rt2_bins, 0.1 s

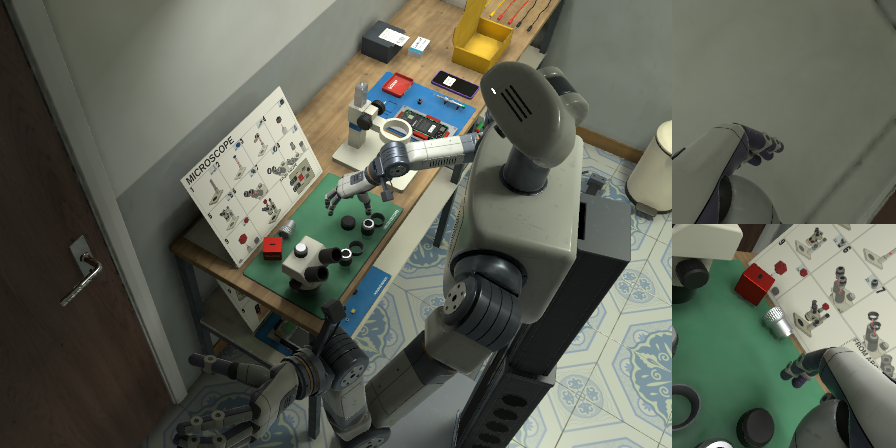R 403 -297 873, 0 1 -100, 97 24 0, 89, tips 15 -5 125, 24 99 125, 6 99 125, -10 40 66, -22 39 59. L 416 523 1480, 95 27 17, 32 -88 -35, 96, tips 15 12 123, 21 -106 124, 4 -106 125, -13 -107 122, -28 -104 102. Base. Camera 187 784 2241, 14 -59 -79, -96 -27 4

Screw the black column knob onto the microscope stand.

0 128 128 128 127 128 129 17 128 128 128 128 128 128 128 128 128 128 128 128 128 128 128 128 128 128 128 128 128 0 128 128 128 128 128 128 128 128 128 128 128 128 128 128 128 128 128 128
